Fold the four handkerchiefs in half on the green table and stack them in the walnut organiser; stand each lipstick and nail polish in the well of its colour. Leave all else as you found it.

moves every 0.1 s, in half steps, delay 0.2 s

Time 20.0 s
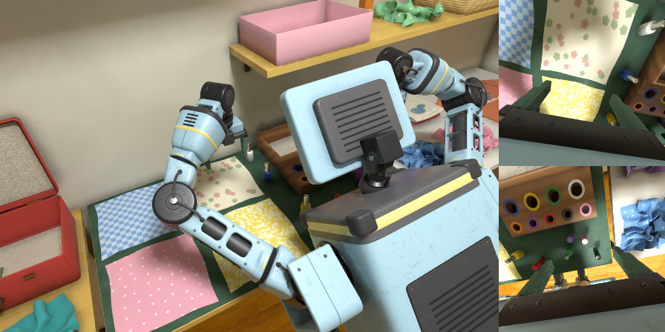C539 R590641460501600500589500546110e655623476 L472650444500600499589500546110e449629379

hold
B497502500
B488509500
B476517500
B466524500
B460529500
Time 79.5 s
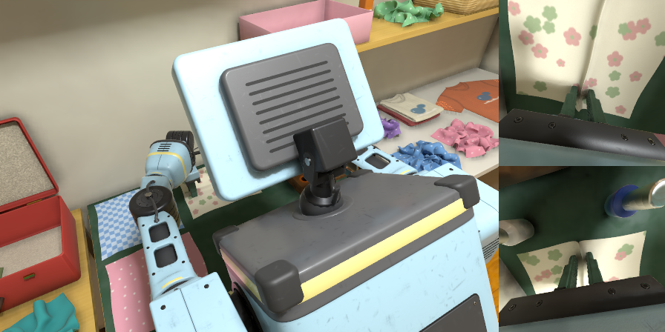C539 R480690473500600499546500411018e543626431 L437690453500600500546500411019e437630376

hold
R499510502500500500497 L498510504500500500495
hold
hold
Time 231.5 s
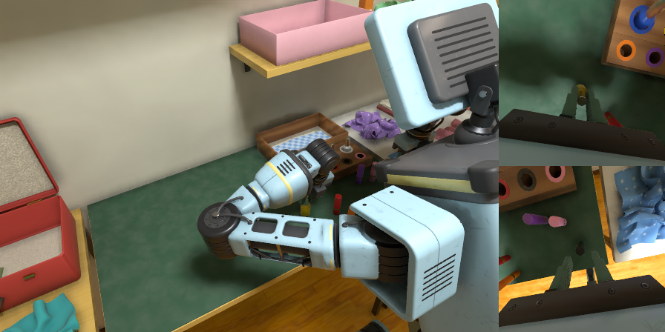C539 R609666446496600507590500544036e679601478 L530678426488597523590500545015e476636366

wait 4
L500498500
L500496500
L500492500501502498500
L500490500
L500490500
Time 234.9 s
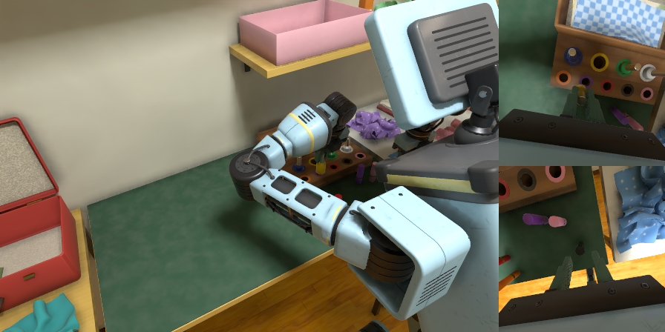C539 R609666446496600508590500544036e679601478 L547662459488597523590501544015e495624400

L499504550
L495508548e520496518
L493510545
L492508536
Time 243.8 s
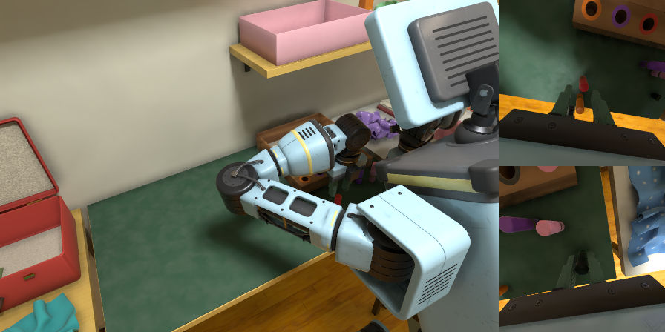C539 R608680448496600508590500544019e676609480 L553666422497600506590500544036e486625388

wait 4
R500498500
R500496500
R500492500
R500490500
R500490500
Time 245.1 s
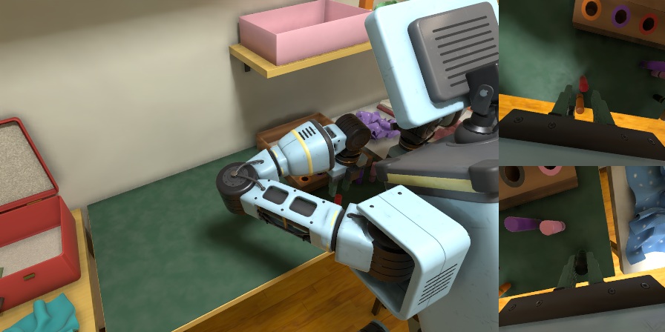C539 R608677448496600508590500544019e676608480 L553666422497600506590500544036e486625388

hold
R500494500
R500486500
R500476500
R500466500499502502500e508474493
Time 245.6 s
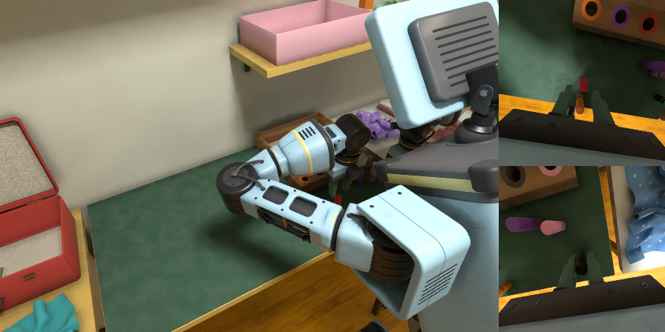C539 R608676448496600507590500544019e676607480 L553666422497600506590500544036e486625388

R499456502 Le500492500
R497448503502500501500
R488440508
R481440513
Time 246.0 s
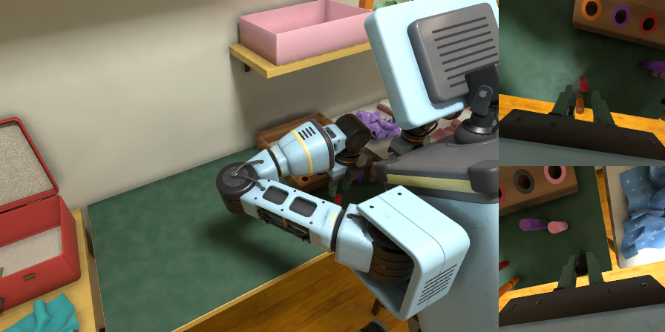C539 R607668448495600507590501544019e678601478 L554666422497600506590500544036e485624388

R472456518 L500500500
R466476522
R461490528
R455498532
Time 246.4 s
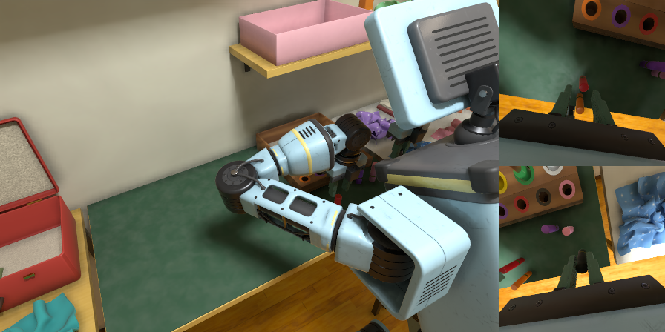C539 R603658451495600508590501544019e676597477 L554666422497600506590500544036e485624388

R448500536500500500500e462502502
R446500537e461496500
R448500538
R449502538
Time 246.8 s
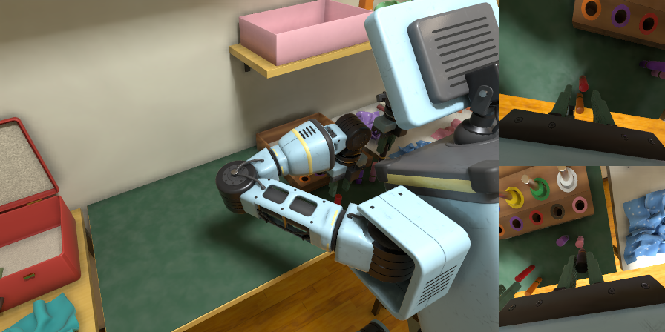C539 R592656459496600508590500544019e667597478 L554666422497600506590500544036e485624388

R453506540
R456512539
R461524537
R467532533
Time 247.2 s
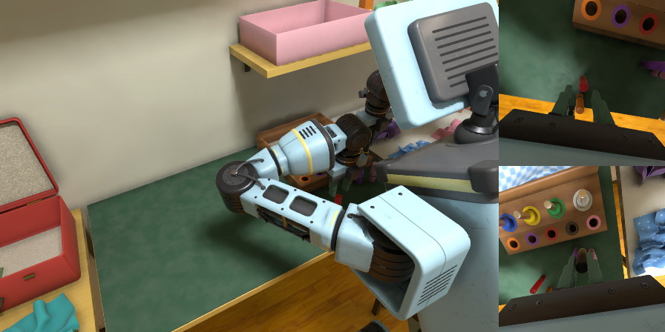C539 R582658467496600508590500544019e658600478 L554666422497600506590500544036e485624388

R475532526
R484530517
R491522509
R495514506
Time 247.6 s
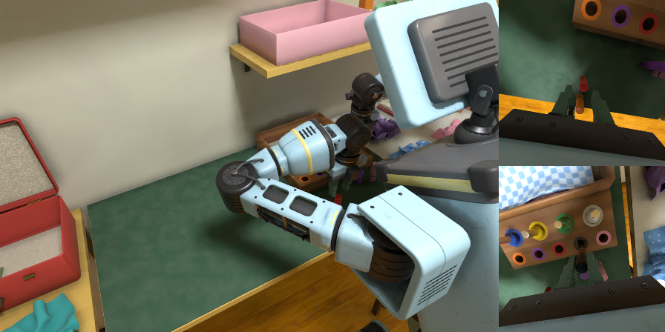C539 R575664474496600508590500544019e654604478 L554666422497600506590500544036e485624388

hold
hold
hold
hold
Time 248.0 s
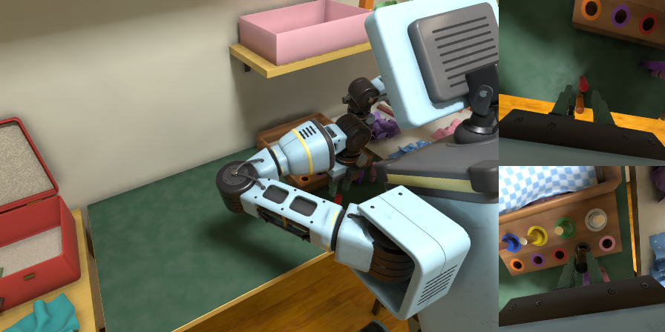C539 R574667475496600508590500544019e653605478 L554666422497600506590500544036e485624388

R499500502
R498502504
hold
R499504502
R499504502
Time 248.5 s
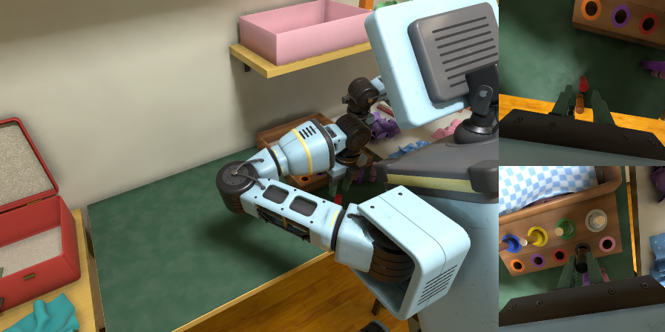C539 R574667475496600508590500544019e653605478 L554666422497600506590500544036e485624388

R500506500
R500506500
R500508500
R500508500
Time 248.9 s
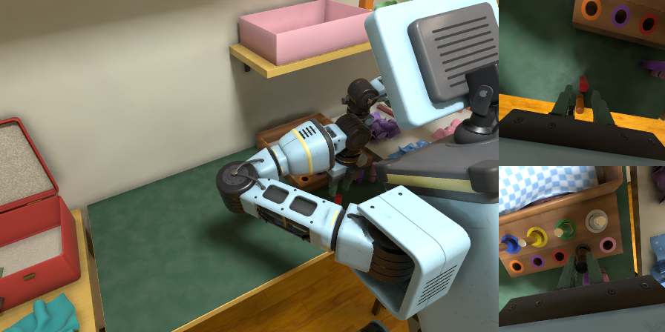C539 R574668475496600508590500544019e653606479 L554666422497600506590500544036e485624388

R500510500
R500510500
R500510500
R500512500
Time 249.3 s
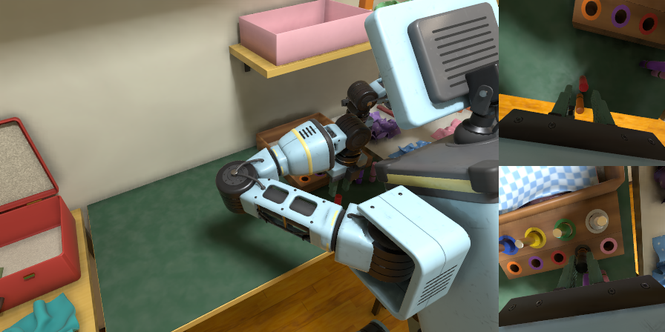C539 R574670476496600508590500544019e653607479 L554666422497600506590500544036e485624388

R500512500e498498499
R500510500
R500510500
R500512500
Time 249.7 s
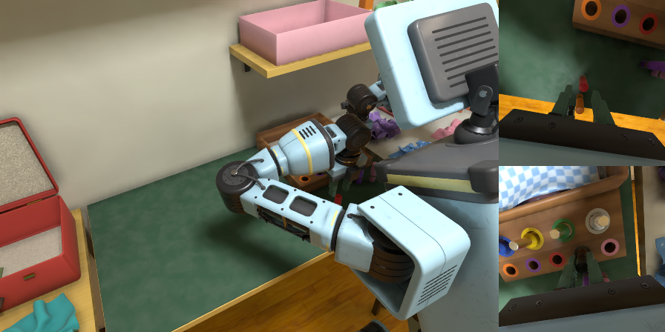C539 R574672476496600508590500544019e652607479 L554666422497600506590500544036e485624388

R500512500
R500510500
R500510500
R500510500
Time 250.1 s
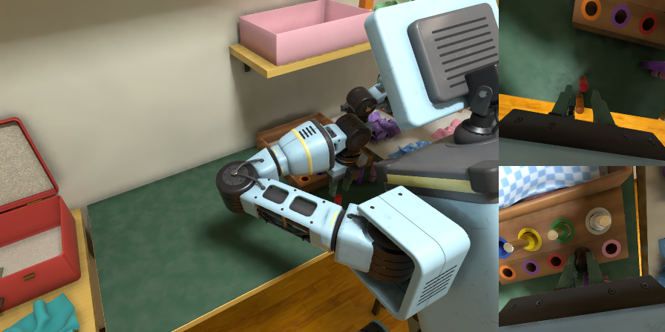C539 R574675475496600508590500544019e652609479 L554666422497600506590500544036e485624388

R500500500
hold
hold
hold
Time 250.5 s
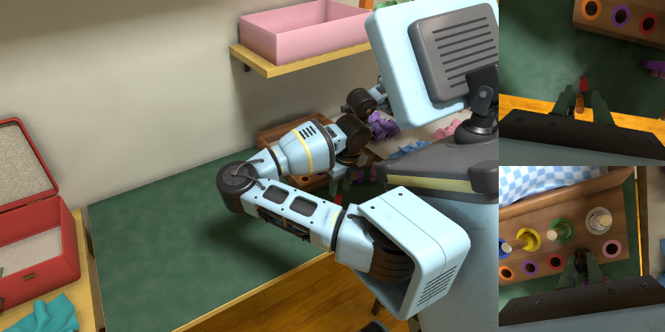C539 R574675475496600508590500544019e652609479 L554666422497600506590500544036e485624388

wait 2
R500500500498500499515
R500500500498500499504
R500500500500500500505
hold
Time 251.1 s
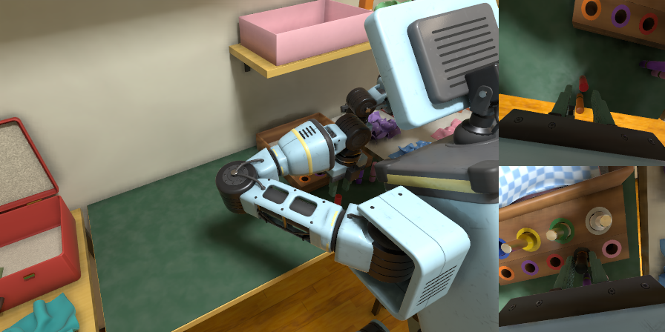C539 R574675475496600507590500544023e652609479 L554666422497600506590500544036e485624388

hold
hold
R500500500500500500504
R500496500
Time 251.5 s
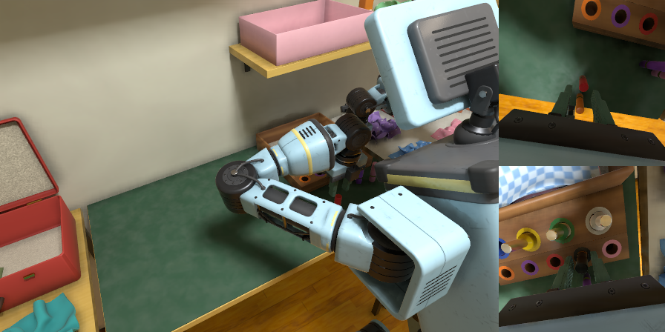C539 R574675475496600508590500544032e652609479 L554666422497600506590500544036e485624388

R500490500
R501478498
R502468496
R502466496
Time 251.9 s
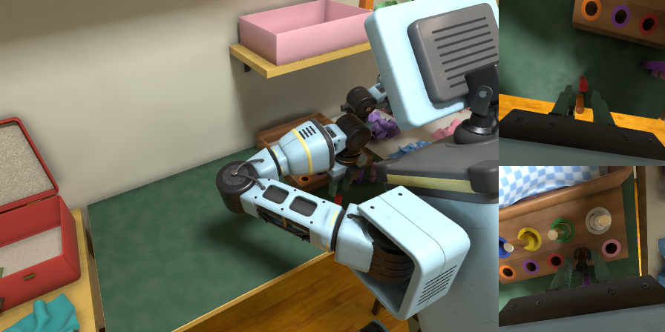C539 R574673475496600508590500544036e652608479 L554666422497600506590500544036e485624388

R502470496
R501470498
R501472498
R501484498
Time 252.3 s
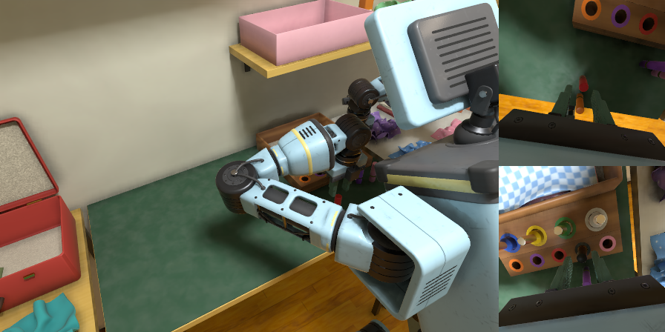C539 R574666475496600508590500544036e653605478 L554666422497600506590500544036e485624388

hold
hold
R506500496
R513498491
R525498483
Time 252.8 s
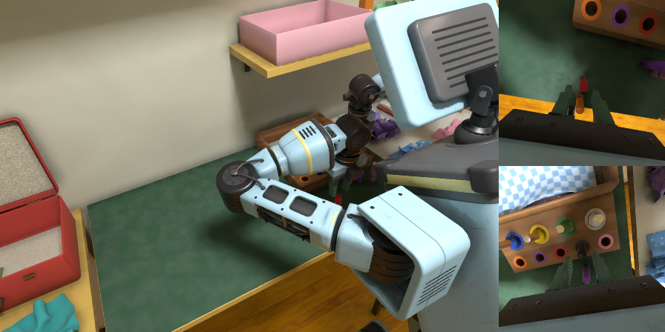C539 R575664474496600508590500544036e654604478 L554666422497600506590500544036e485624388

R534498474500498500500
R538498469
R539500467e530490501
R539502467e527490499
